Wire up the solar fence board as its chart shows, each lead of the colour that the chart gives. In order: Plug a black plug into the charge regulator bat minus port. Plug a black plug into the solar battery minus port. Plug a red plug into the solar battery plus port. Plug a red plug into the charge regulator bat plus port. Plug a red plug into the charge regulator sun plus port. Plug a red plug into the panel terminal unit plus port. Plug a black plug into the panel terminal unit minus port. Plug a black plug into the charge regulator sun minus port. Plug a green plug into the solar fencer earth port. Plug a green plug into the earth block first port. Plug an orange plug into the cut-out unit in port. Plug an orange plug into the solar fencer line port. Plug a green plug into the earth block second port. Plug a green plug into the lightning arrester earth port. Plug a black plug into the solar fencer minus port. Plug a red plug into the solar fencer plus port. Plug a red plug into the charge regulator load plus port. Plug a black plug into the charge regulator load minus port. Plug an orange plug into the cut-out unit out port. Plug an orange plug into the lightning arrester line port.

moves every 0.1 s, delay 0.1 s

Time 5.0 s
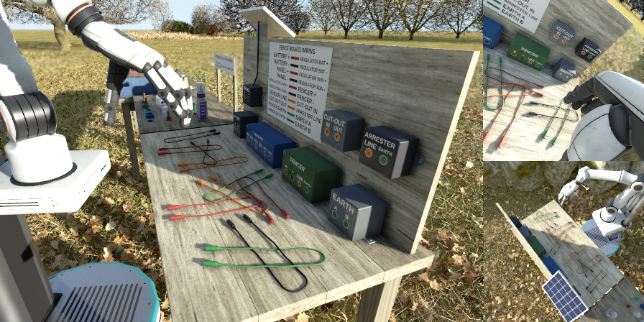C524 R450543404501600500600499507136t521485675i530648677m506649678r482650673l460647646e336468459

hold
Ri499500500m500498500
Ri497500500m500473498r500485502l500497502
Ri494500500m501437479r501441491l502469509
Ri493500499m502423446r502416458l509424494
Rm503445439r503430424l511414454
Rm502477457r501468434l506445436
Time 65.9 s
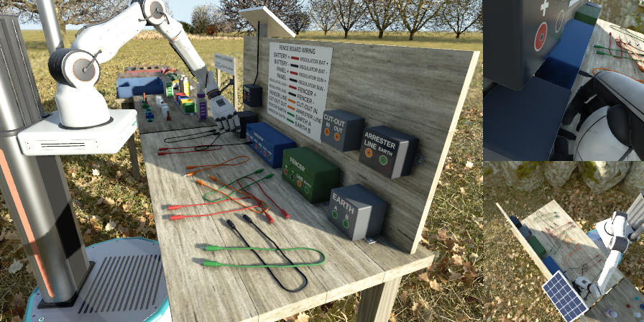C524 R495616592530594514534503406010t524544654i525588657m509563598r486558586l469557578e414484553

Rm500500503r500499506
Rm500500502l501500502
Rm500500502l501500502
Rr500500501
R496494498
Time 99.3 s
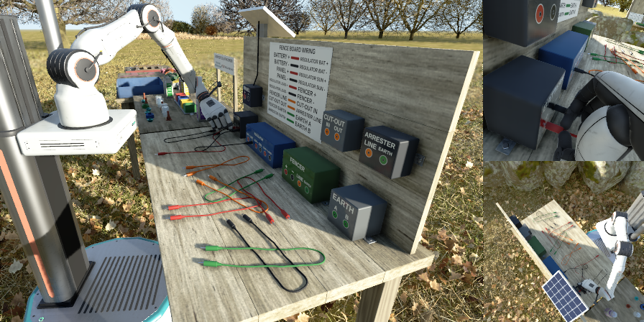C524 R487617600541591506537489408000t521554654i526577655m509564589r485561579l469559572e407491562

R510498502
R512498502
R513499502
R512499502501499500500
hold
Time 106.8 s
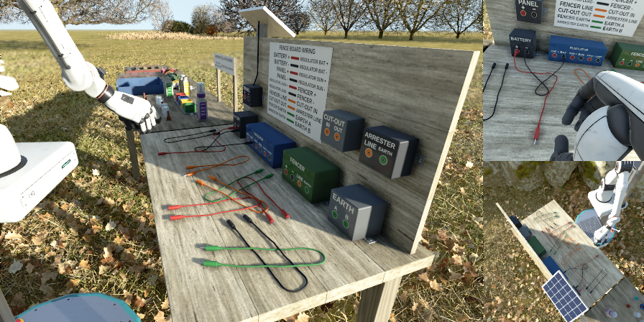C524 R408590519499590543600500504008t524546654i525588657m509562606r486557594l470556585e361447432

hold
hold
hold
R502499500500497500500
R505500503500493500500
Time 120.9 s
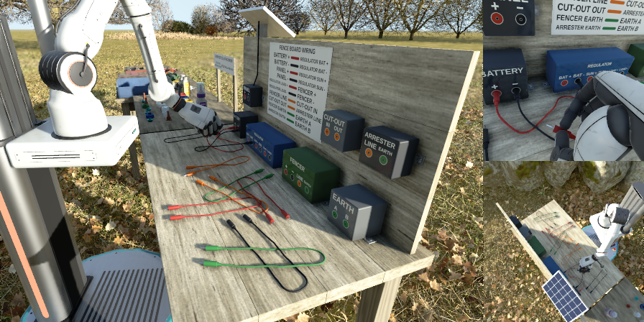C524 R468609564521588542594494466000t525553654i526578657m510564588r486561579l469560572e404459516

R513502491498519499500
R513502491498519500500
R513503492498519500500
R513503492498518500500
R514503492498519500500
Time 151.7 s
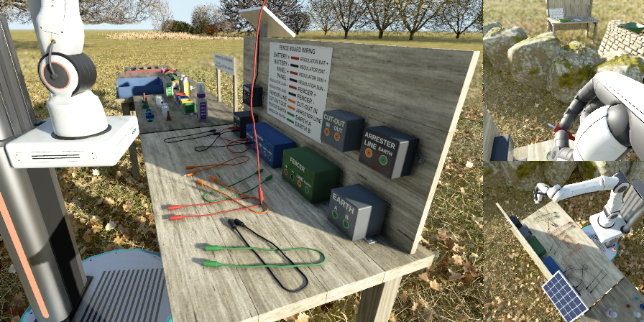C524 R525480425553584490481500402000t526553655i526577657m509564589r486562580l469560572e390441468

Rt502517490i503485491m500501498r500501498l500501499
Rt502513493i502489494
Rt502512494i501490495l500500499
Rt502511494i499489494m500499501r500499500l501499500
hold
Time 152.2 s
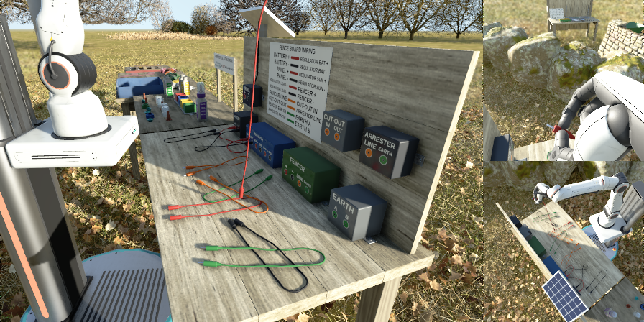C524 R525480425553584490481500402000t526553654i527578657m509565587r486562578l468560571e390441468

hold
hold
hold
hold
hold
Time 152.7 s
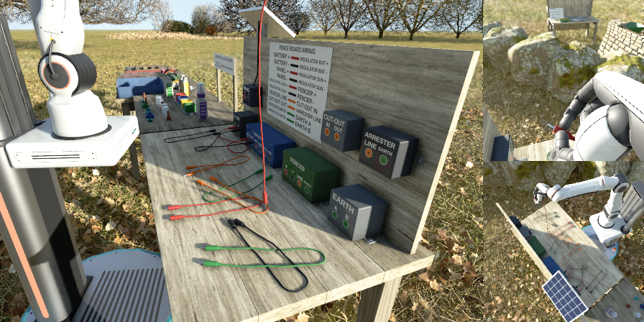C524 R525480425553584490481500402000t526552655i526577657m509564588r486561578l468560571e390441468

hold
hold
hold
hold
hold
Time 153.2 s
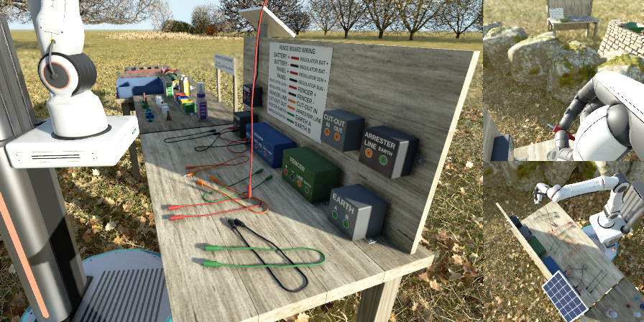C524 R525480425553584490481500402000t526552655i526577657m509564588r486561578l468560571e390441468

hold
hold
hold
hold
hold
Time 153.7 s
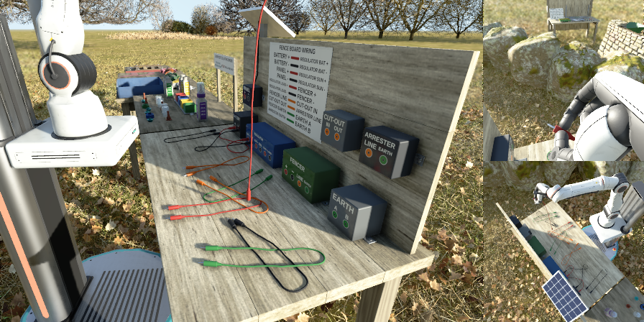C524 R525480425553584490481500402000t526552655i526577657m509564588r486561578l468560571e390441468

hold
hold
hold
hold
hold
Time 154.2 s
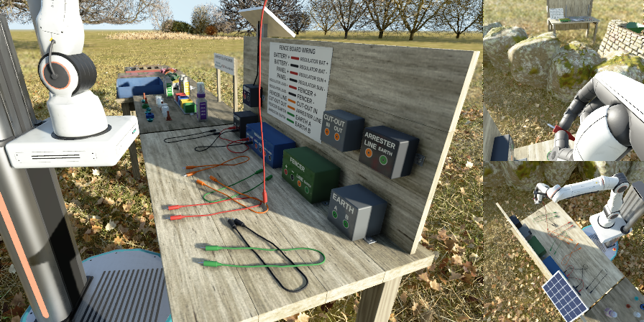C524 R525480425553584490481500402000t526552655i526577657m509564588r486561578l468560571e390441468

hold
hold
hold
hold
hold
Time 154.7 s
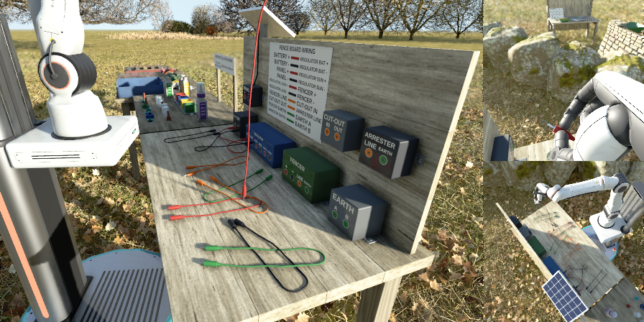C524 R525480425553584490481500402000t526552655i526577657m509564588r486561578l468560571e390441468

hold
hold
hold
Rt501512494m500500501r499500501l501500501
hold
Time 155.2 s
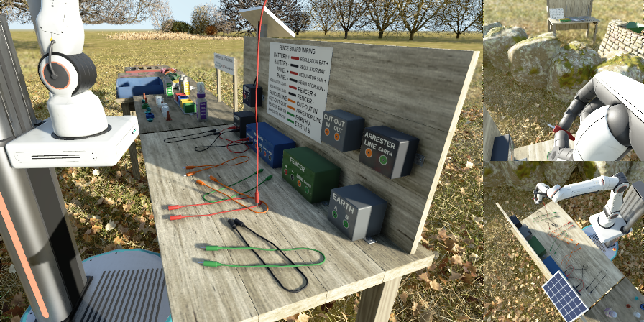C524 R525480425553584490481500402000t526552655i526577657m509564588r486561578l468560571e390441468

hold
hold
hold
hold
hold
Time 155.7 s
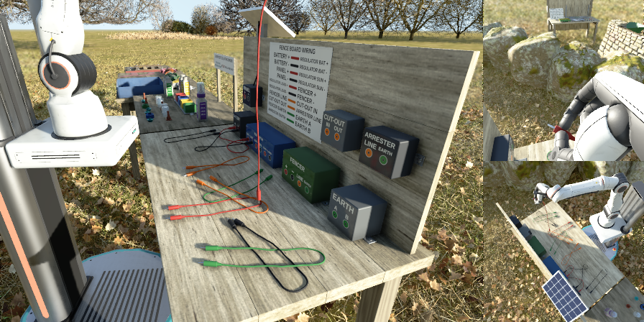C524 R525480425553584490481500402000t526552655i526577657m509564589r485561579l469560572e390441468

hold
hold
hold
hold
hold
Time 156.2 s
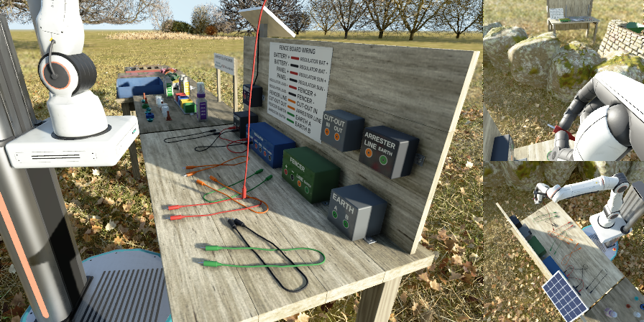C524 R525480425553584490481500402000t526552655i526577657m509564589r485561579l469560572e390441468

hold
hold
hold
hold
hold
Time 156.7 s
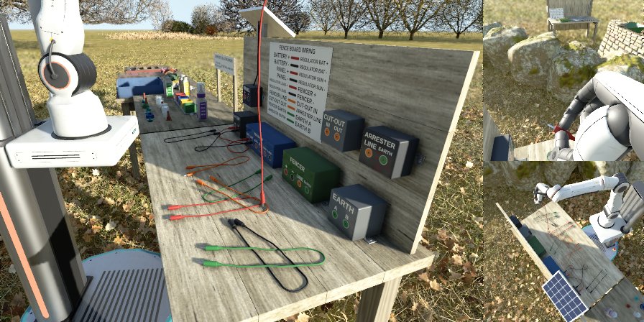C524 R525480425553584490482500402000t526552655i526577657m509564589r485561579l469560572e390441468

hold
hold
hold
hold
hold
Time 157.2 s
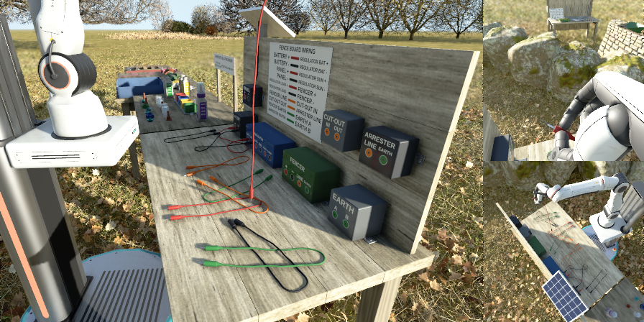C524 R525480425553584490481500402000t526552655i526577657m509564589r485561579l469560572e390441468

hold
R499499502500499499500
R497499516500497498500
R495498531499496497500
R494498539499495496500
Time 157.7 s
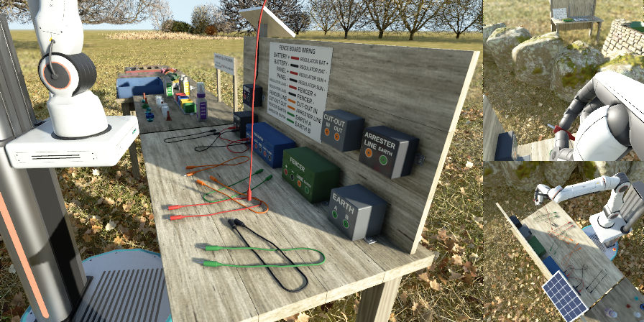C524 R525480430555583491484500401000t526552655i526577657m509564589r485561579l469560572e388441469

R494499540500495496500t500513493i502489494
R494499538500495497500
R495499538500494497500t501516491i503486492
R495498538501494497500t502518490i503484490
R495499538501494497500t503520488i504481488
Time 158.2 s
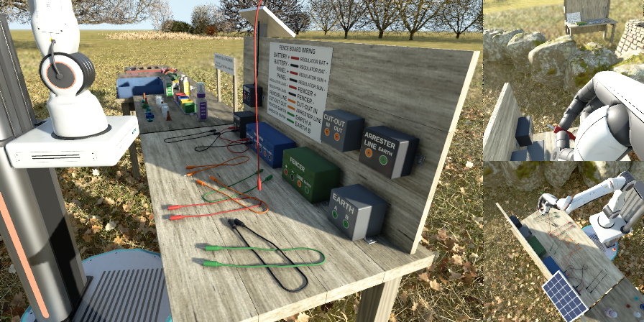C524 R523479452562579495494499400000t525552654i527577657m509564589r485561579l469560572e380440470

R495499539501494496500t503522487i502479486
R495499537501494496500t504520489i498481488r500500499
R495499537501494497500i502482488m500500499
R495499538501494497500t504517491i503484491
R495499538501494497500i503484490
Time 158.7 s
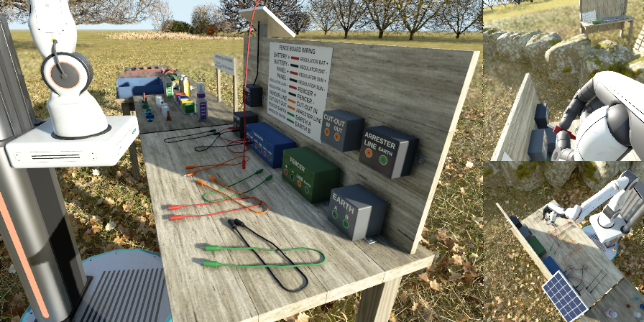C524 R521479474567574502504499400000t523553654i527577657m509564589r485561579l469559572e376440469

R495498538501494496500t504519489i502481488
R495498538501494496500t505522487i502479486m500500501
R495501535501495497500t505520489i504481488
R497508522t505522487i504479486
R499516507501498500500t505524486i504477485
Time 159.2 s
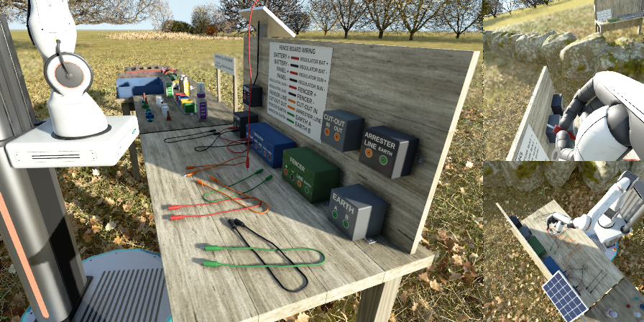C524 R519479495571570509513499401000t524553654i527578657m509564589r485561579l469559572e376440469

R499521499
R497523499t505522487i504479486
R493525502t505522488m500500499
R488527505t505518491i503483490m500501498r500501498l500501499
R481530509t504513493i502487493m500501497l500501498
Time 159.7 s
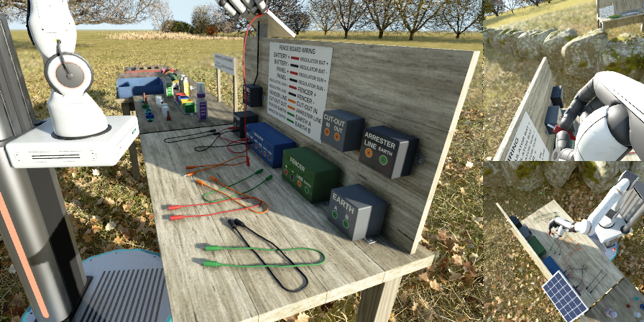C524 R518491497571570510514500401000t524553654i526578657m509564589r485561579l469560572e376440469

R477534512t504511494i502489494m500500499r500501499l500500499
R477536512t504513493i503488493m500500501l501499501
R478538511t503512494i502489494r500500501
R482534509t503513493i502488493m500500501
R487527507i501489494
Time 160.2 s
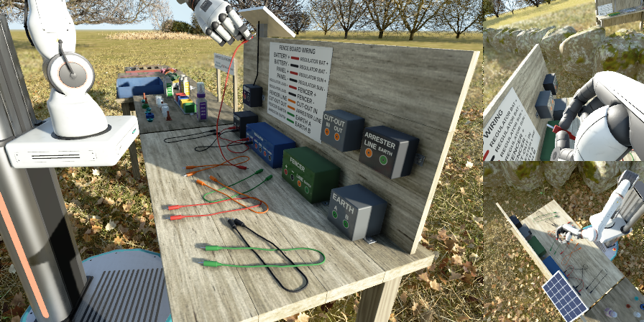C524 R506511503572569510514500401000t524552655i526577657m509565588r486562579l468559571e374440468

R493515503t504514493i503487493
Ri503488493
hold
Rt503512494i501489494
Rt503511494
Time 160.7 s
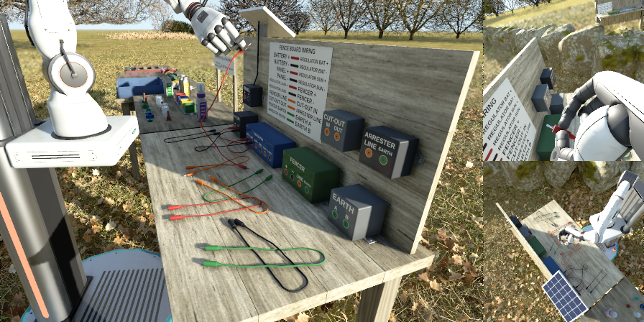C524 R504516505571570510514500401000t525553654i528578657m509565588r486562579l468559572e375440468

hold
Rm500499501
R500499498
hold
hold
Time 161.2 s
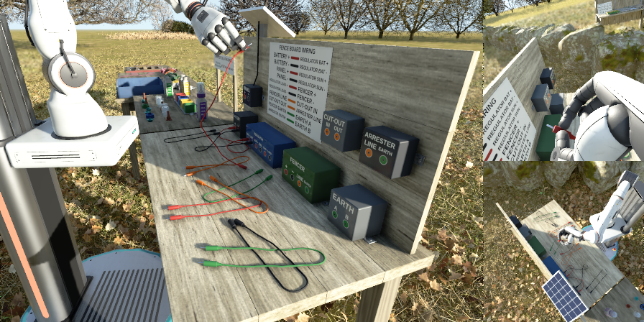C524 R504516505571570510514500401000t525553654i527578657m509564589r486562579l468559572e375440468

hold
hold
hold
hold
hold
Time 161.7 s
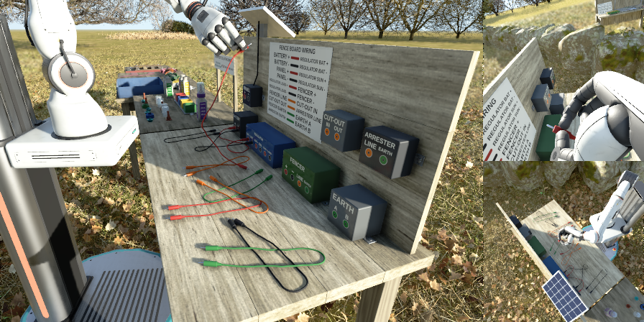C524 R504516505571570510514500401000t525553654i527577657m509564589r486562579l468559572e375440468

hold
hold
hold
R499502500
R499505501
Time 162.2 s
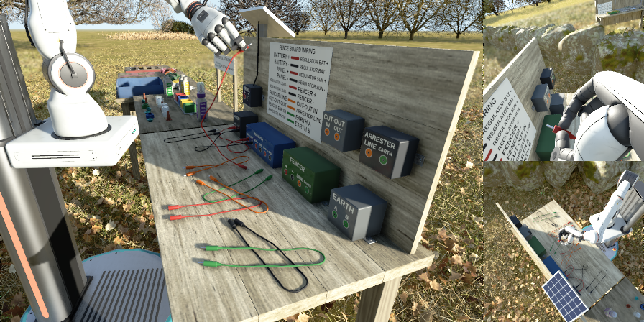C524 R504516505571570510514500401000t525553654i527577657m509564589r486562579l468559572e375440468

R498511503500499501500
R496518505501499502500
R493530508502499504500
R492539511502498505500
R492546513501498506500t504513494i501488493
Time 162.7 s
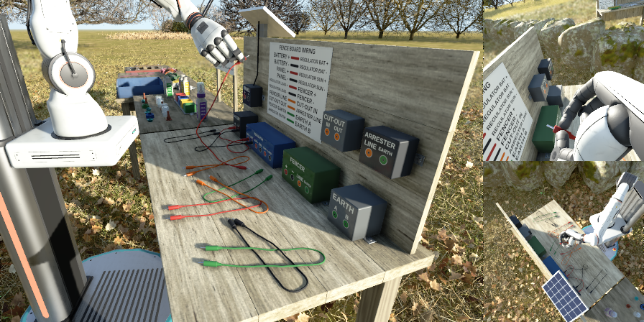C524 R501528508568573512515502401000t525552654i527577657m509564589r486562579l468559572e378440471

R491548513502497506500t504515492i502486491
R491549513502497506500t504518491i503484490
R491549512502497507500t504520489i503482488
R493549512502497507500t504523487i504480486
R493548512502497507500t505525486i505478485
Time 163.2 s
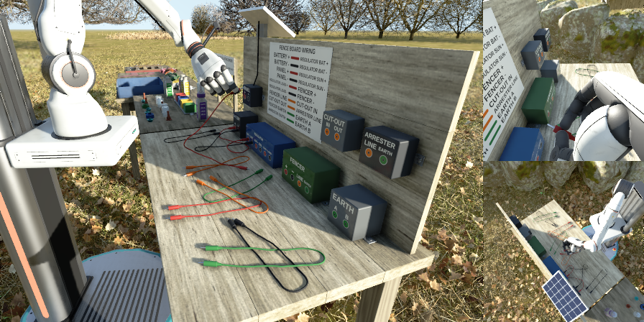C524 R497555516559579517519507402000t526553654i527577657m509564589r486562579l468559572e388442480

R493550512502497507500i504477485
R494549512502497506500
R494550512502497507500
R495548512502497507500
R497550511502497507500
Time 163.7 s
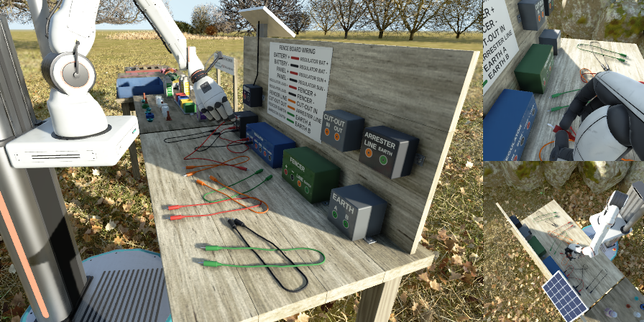C524 R493584524548585522523512403000t526553655i526577657m509564589r486562579l468559572e401448494

R499549511502496506500
R501550512502496506500
R504547512502497506500
R507536510501498505500
R509523507501498504500
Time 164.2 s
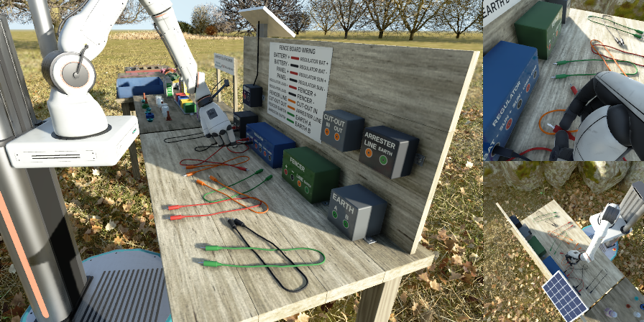C524 R494612531537589527526518405000t526553655i526577657m509564589r486562579l468559572e417460508

R506510503
hold
Rt504523486i504479486
Rt503519489i503483489m500501498r499500499l500501499
R501499499500499500500t502515492i502487492m500501497r499501498
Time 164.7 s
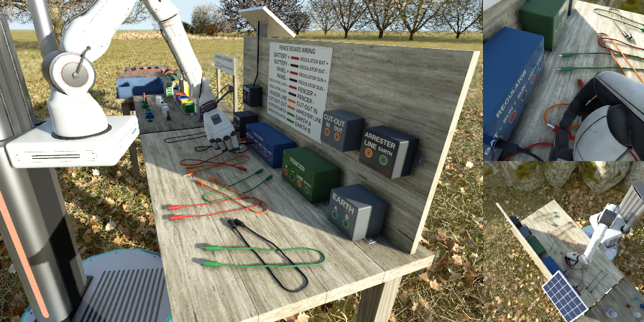C524 R496616533534590528527519406000t526553655i527577657m509564589r486562579l468559572e421465510

R507500501499495502500t502511494i501490494m500501498
R513501503499492504500m500500501r500501500l501500500
R517501503498490504500t503513494i502489494r500499501l501499501
R517500503498490504500t503512494i502490494
R517500504t503514493i503487493
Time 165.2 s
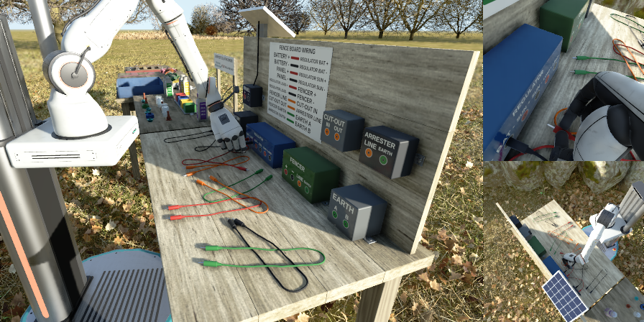C524 R502617534525592529538519409000t526552655i526577657m509564588r485562578l468560571e424466509

R518499506i502488493
R515498506t502512494i501490494
R510498503
R507499501
R505499501m500500501
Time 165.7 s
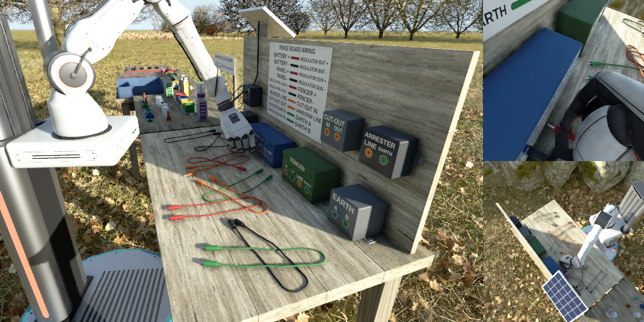C524 R510617537523593530540519410000t526552655i526577657m509565588r485561579l468559571e428469509

R504498501
R503499501
R502499500
Rt503514492i503487493l501500501
R500499499t503517491i503485491
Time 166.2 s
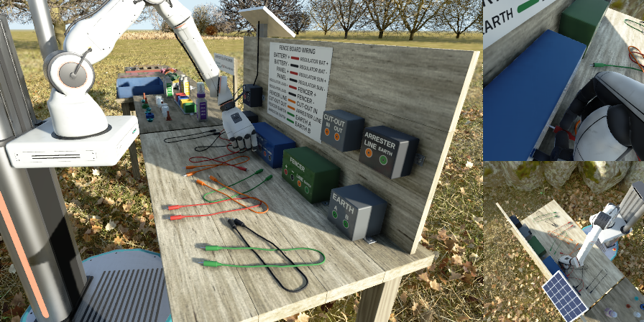C524 R511617538523593530540519410000t525552655i526577657m509564589r485561579l468559571e429470509

Rt503519490i503483490
Rt504523487i504479487
R500497499t505525485i505477485
R500495500501502500500
R501496499
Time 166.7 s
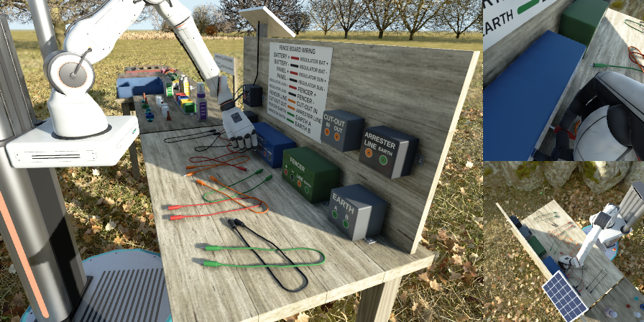C524 R512616538523593530540519410000t525553655i526577657m509565589r485561579l468559572e428470509

R502497500
R504497501
R506497501
R508497502
R507498501
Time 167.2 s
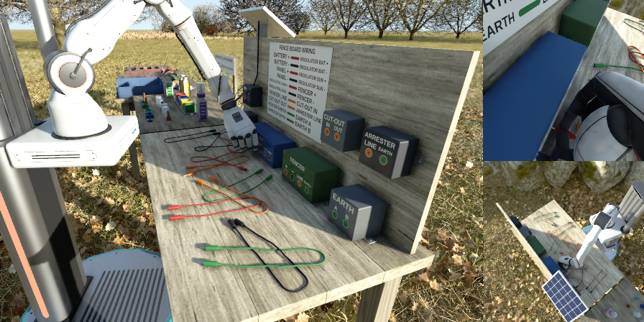C524 R513616538523593530539519410000t525553655i526577657m509565589r485561579l468559572e429470509

R506497501
R506497501
hold
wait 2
R505497501
R506496501
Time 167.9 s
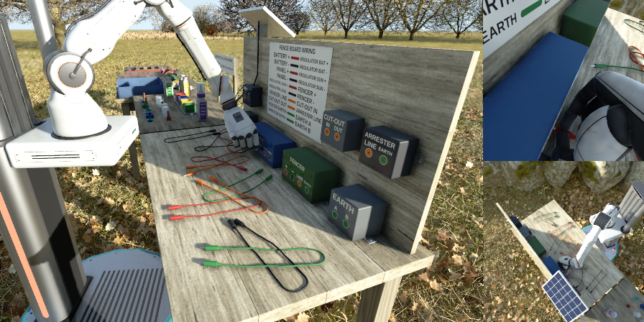C524 R513616538523593530539519410000t524553655i526577657m509565589r485561579l468559572e429471509

R506496501
R506496501
R506496501
R507496502
R507495503
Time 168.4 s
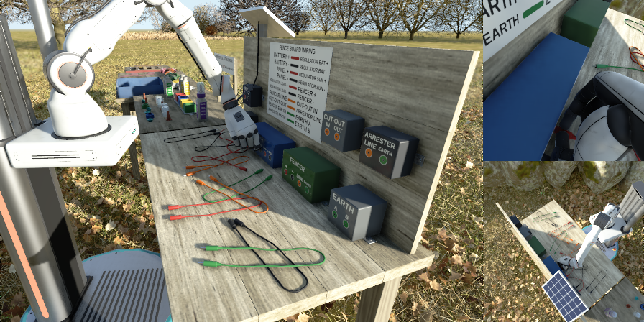C524 R514616539523593530539519410000t525553655i526577657m509565589r485561579l468559572e430471510

R507494503t503524486i505477484
R508496502
R508499500
R506498500
R505497500
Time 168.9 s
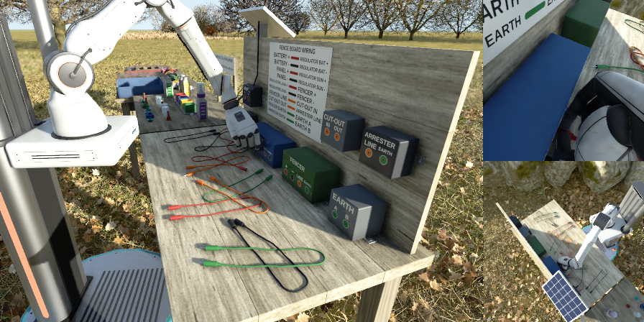C524 R515616539523593530538519410000t522552654i526577657m509565589r485561579l468559572e430472510

R505496501
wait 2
R504498500
R502499499
R500499499
R498499498
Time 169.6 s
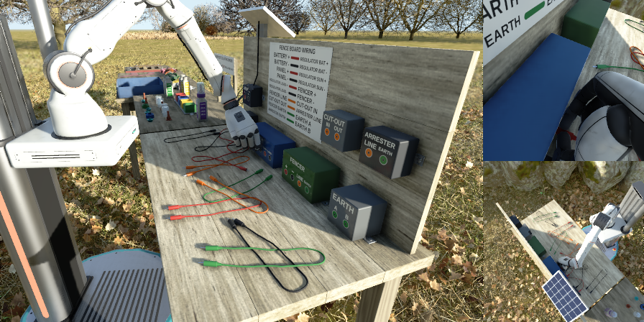C524 R515616539524592530538519410000t522552654i526577657m509565589r485561579l468559572e430472510

hold
R498499498
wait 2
R500499499t502513494i502487493
R502499499t499500500i500499500l500500501
Rt500499500i500501500l500500501
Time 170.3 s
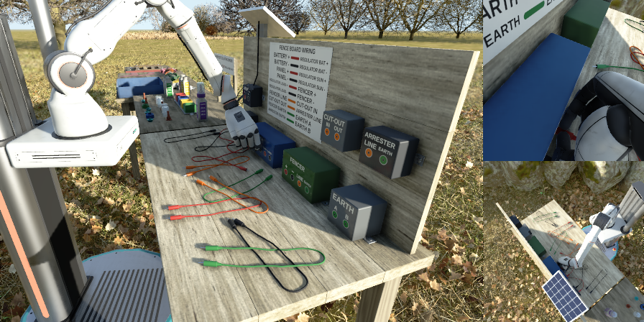C524 R515616539523593530538519410000t523552655i526577657m509565589r485561579l468559572e430471510

Rt500498500i500502500l501500500
R500500500t501498500i500503500l501500500
Rt501497500i500503500
Rt502492501i499511500m500498506r500498505l501497503
Rt502493500i499511500m500497510l501498504
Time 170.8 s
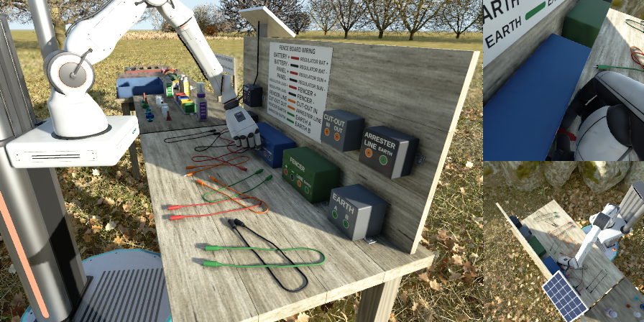C524 R515616539523592530538519410002t523549655i526580657m509565589r485561579l468559572e430472510

Rt501497500i498510500m500497511r500497510l501498508
Rt501502499i499505499m499500509r500499506l501500505
Rt500500499i499505499m499501506r500500505l501500503
Rt500499500i500500499m500500503r500500503l501500502
Ri500498500m500500502r500500503l500500502
